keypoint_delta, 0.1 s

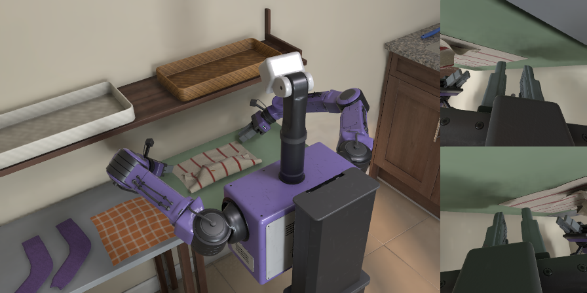R 26 1100 1554, -78 62 -8, 10 0 -100, 22. L -274 1100 1371, 42 62 66, -84 0 54, 22. Base. Camera 1135, -4 59 80, 100 6 0

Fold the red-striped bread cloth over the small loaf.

R473510493500500500500500500 L522510524499498501499499501
